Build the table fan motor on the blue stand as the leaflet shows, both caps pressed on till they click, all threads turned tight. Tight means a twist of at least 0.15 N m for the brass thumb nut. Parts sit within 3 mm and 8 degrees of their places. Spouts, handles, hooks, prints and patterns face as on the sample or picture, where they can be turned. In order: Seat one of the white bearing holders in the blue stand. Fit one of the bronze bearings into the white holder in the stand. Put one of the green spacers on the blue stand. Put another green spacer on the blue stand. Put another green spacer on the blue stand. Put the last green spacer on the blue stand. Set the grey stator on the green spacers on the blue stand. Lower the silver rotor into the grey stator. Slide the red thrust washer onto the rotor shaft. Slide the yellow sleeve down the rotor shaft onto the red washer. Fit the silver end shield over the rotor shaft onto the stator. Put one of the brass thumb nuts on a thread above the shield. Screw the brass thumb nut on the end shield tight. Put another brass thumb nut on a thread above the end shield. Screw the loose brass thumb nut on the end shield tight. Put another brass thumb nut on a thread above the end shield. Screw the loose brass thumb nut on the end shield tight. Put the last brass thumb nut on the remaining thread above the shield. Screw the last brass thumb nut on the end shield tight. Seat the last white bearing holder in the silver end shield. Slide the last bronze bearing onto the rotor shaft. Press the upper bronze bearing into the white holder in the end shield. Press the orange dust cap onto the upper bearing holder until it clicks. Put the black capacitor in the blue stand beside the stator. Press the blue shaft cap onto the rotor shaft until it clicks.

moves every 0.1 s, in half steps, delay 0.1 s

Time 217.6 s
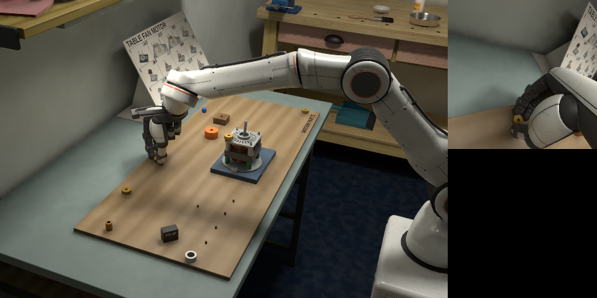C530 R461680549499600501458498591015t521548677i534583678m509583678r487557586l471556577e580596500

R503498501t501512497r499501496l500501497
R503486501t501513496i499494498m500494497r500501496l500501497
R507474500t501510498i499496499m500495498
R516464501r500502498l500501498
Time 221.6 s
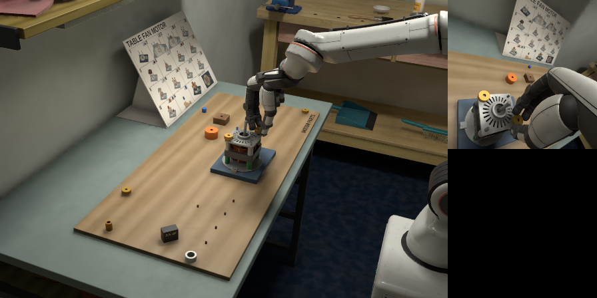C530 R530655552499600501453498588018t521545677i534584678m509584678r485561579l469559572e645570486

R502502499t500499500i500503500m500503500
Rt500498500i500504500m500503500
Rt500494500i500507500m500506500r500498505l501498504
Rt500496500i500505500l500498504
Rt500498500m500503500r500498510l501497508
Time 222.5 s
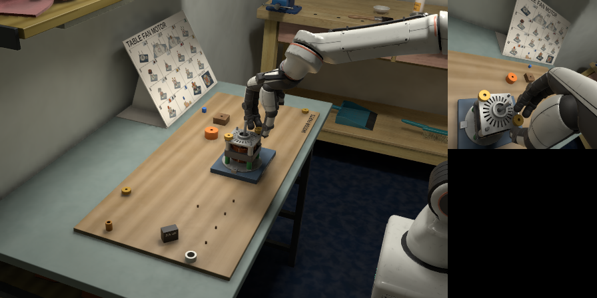C530 R530656552499600501453498588029t521541677i534591678m509591678r486558590l469557581e645570486

Rl501500502
R503498505r500499502
R513498523499500498500l501499502
R517500535496500498500
R480500509
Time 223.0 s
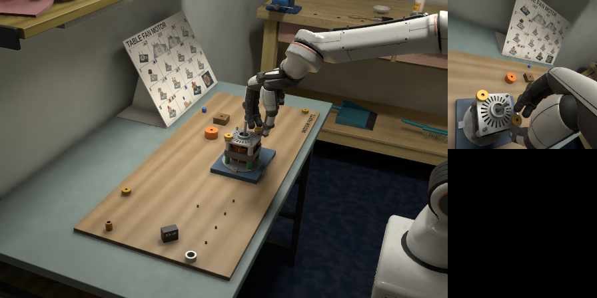C530 R531656554499600501453499588028t522542677i534591678m509591678r486557593l470556584e644570486

R446498474
R477500463
R532500473t505507499
R569498499t501502500
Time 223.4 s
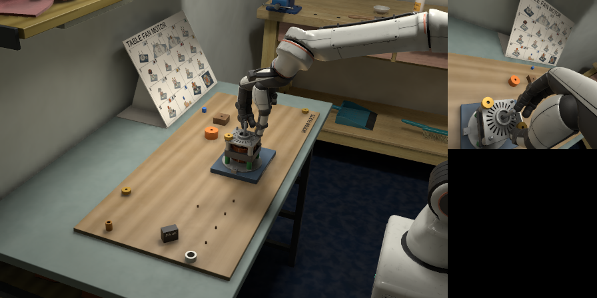C530 R526656552500600500453500588030t521540677i534591678m509591678r486557594l470555584e641570488

R567498524
R525502536
R473500531i499496499
R432500503
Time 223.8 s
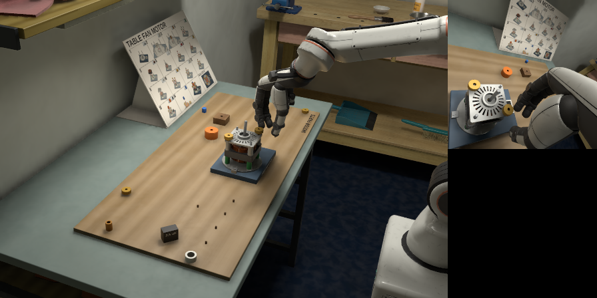C530 R536656556499600500453500588028t522542677i534591678m509591678r486557594l470555584e646570485

R426500470i500500499
R476498461
R532500473t506508499i500501500
R569498499t501502499
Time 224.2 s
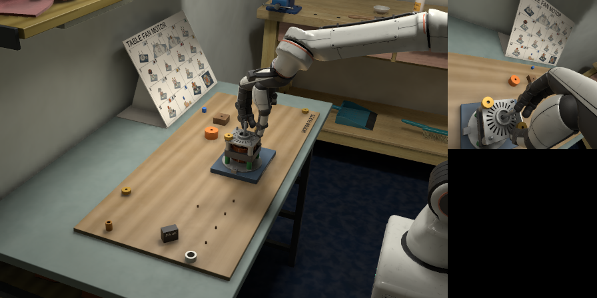C530 R527656552501600500453501588030t521540677i534591678m509591678r486557594l470555584e640570488

R567498524
R525500536i499494499
R473500531
R432500503i500499500
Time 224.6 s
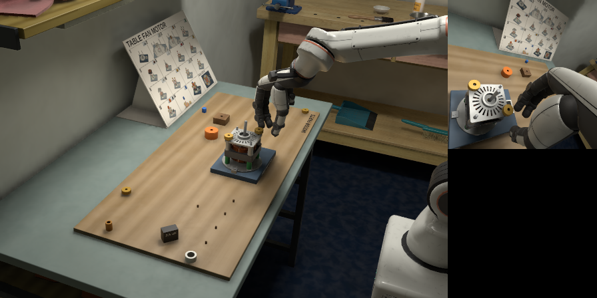C530 R537656555499600500453500588028t522542676i534592678m509591678r486557594l470555584e649571484

R426500470
R476498461
R532500473t506507499
R570498500t501502500
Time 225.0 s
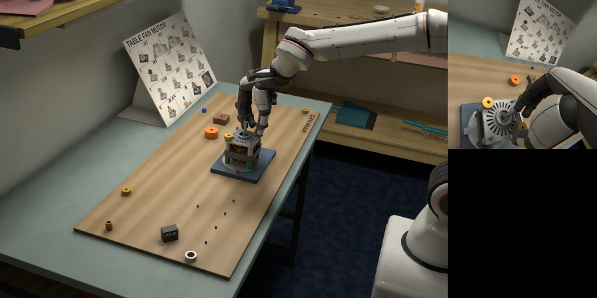C530 R526656552501600500453501588030t521540677i534591678m509591678r486557594l470555584e640570488

R567498524
R525500536t499500500
R473500531i499496499
R433500502
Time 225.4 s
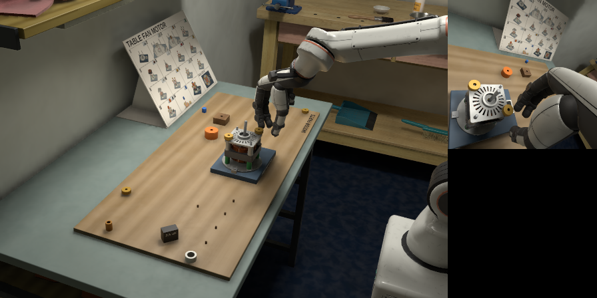C530 R536656556499600500453500588028t521542676i534591678m509591678r486557594l470555584e645570485

R428500469
R476498461
R531500471t508506500
R569498499t502502500
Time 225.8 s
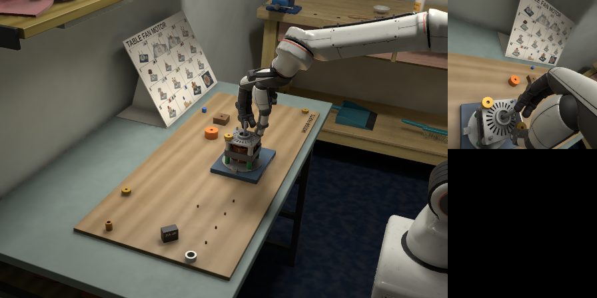C530 R527656552501600500453501588029t520540677i533591678m509591678r486557594l470555584e640570488

R569498526
R528502537t499500500
R473500531
R431498501
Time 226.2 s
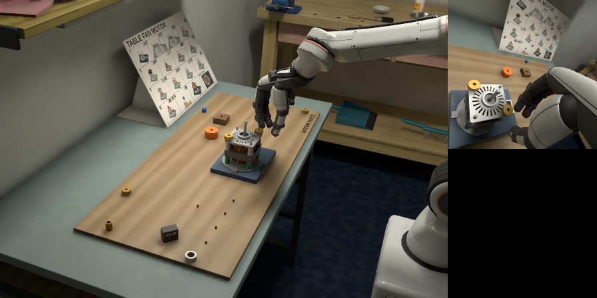C530 R536656556499600500453500588028t522542677i533591678m509591678r486557594l470555584e646570485

R426500470
R476498461
R534502475t507507499
R570498500t502502500
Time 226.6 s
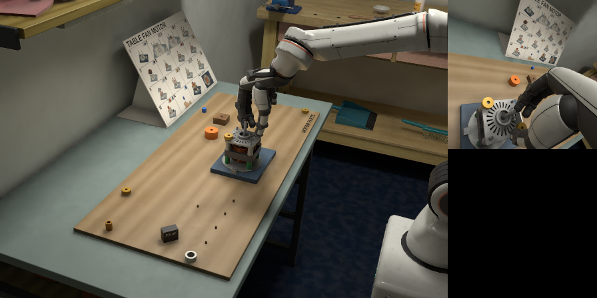C530 R526656552501600500453501588030t520540677i533591678m509591678r486557594l470555584e640570488

R567498524
R525500534t499500500
R474500530
R432500503
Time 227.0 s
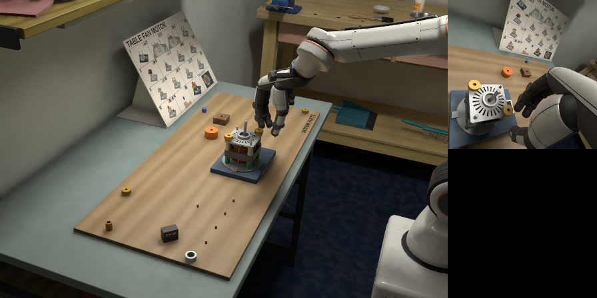C530 R537656555499600500453500588028t522542677i534591678m509591678r486557594l470555584e649571484

R428500472
R476498461t504502500
R532500473t506506499
R568498500
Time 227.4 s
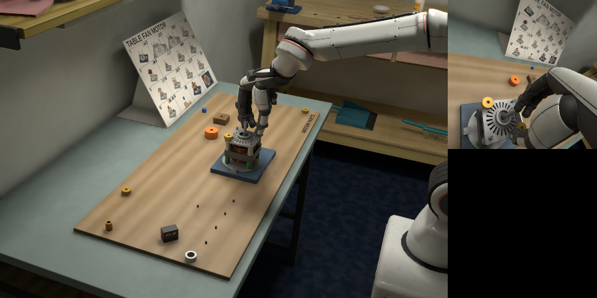C530 R527656552501600500453501588029t520541677i533591678m509591678r486557594l470555584e640570488

R569498523t500501500
R527502535t499500500
R473500531
R432500503
